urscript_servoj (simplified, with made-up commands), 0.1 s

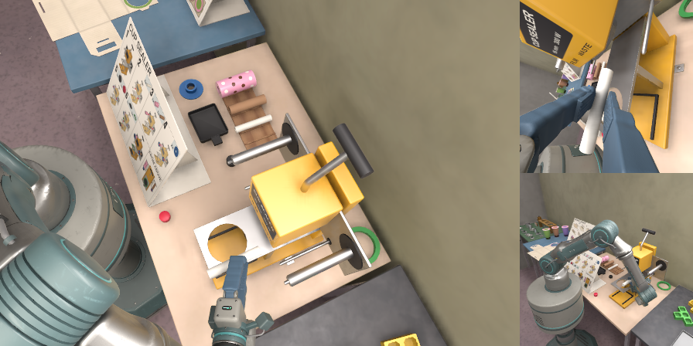R joints 75 51 98 -129 -85 -77, 330 -387 962, 63 67 -40, -11 -44 -89, 19. Torso joints 210. Base. Camera 265 -456 1763, 27 26 -93, 80 -59 7
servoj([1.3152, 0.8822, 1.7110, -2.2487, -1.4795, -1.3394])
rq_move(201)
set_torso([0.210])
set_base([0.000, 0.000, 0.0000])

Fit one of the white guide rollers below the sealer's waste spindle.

servoj([1.3315, 1.0295, 1.5274, -2.2259, -1.5790, -1.2751])
rq_move(215)
set_base([0.000, 0.000, -0.0001])
